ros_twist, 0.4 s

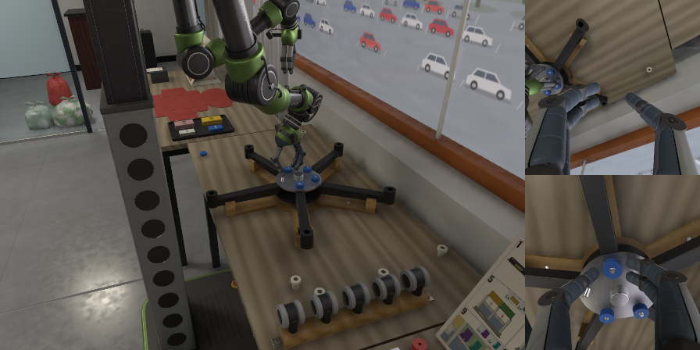R 344 48 100, 0 0 -100, 98 18 0, 37, tips 0 -27 145, 12 27 147, -12 26 147. L 450 301 362, 0 0 -100, 58 81 0, 36, tips 0 27 146, 12 -26 146, -12 -26 147. Base. Camera -85 -1026 740, 26 83 -50, 95 -32 -3

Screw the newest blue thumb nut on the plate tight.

right_twist: {linear: {x: 0.003, y: 0.001, z: -0.009}, angular: {x: 0.01, y: 0.00, z: 0.91}}
right_gripper: {position: 0.036}
right_thumb: {thumb_x: 0.000, thumb_y: 0.000, thumb_z: 0.000}
right_index: {index_x: 0.000, index_y: 0.000, index_z: 0.000}
right_middle: {middle_x: 0.000, middle_y: 0.000, middle_z: 0.000}
left_twist: {linear: {x: 0.000, y: 0.000, z: 0.000}, angular: {x: 0.00, y: 0.00, z: 0.00}}
left_gripper: {position: 0.036}
left_thumb: {thumb_x: 0.000, thumb_y: 0.000, thumb_z: 0.000}
left_index: {index_x: 0.000, index_y: 0.000, index_z: 0.000}
left_middle: {middle_x: 0.000, middle_y: 0.000, middle_z: 0.000}
cmd_vel: {linear: {x: 0.000, y: 0.000}, angular: {z: 0.000}}
